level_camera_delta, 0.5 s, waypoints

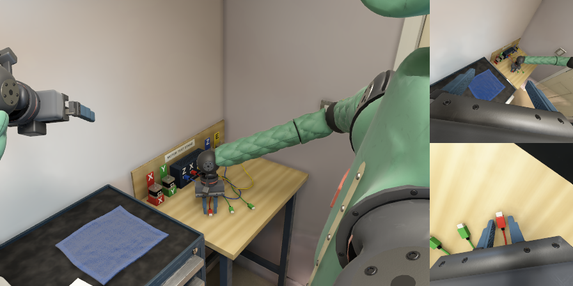R -28 874 1090, 1 99 -12, -100 0 -10, 28. L -310 278 637, 8 57 82, 99 -11 -2, 110. Base. Camera 887, -1 47 88, 100 1 0

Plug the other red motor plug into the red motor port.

R500498500500500500472 L500500500500500500500 B500500500
